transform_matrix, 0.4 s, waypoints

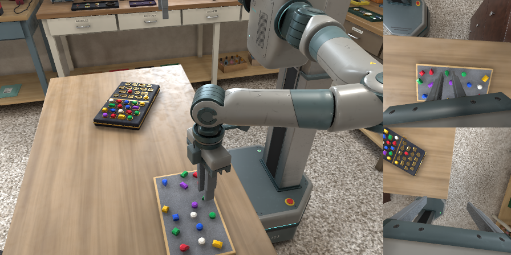R 459 -247 259, 0 0 -100, 0 -100 0, 128. L 473 573 40, 0 0 -100, -24 97 0, 24. Base. Camera 616 1064 629, -17 -78 -60, -98 21 0
right matrix: 1.000 0.000 -0.002 0.459 0.000 -1.000 0.000 -0.247 -0.002 0.000 -1.000 0.259; gripper: 0.128
left matrix: -0.972 -0.235 -0.001 0.473 -0.235 0.972 -0.001 0.573 0.001 -0.001 -1.000 0.040; gripper: 0.024
base: 0.000 0.000 0.000

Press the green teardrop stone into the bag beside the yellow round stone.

right matrix: 1.000 0.000 0.000 0.459 0.000 -1.000 0.001 -0.247 0.000 -0.001 -1.000 0.259
left matrix: -0.974 -0.228 -0.004 0.474 -0.228 0.974 0.000 0.572 0.004 0.001 -1.000 0.031
base: 0.000 0.000 -0.001
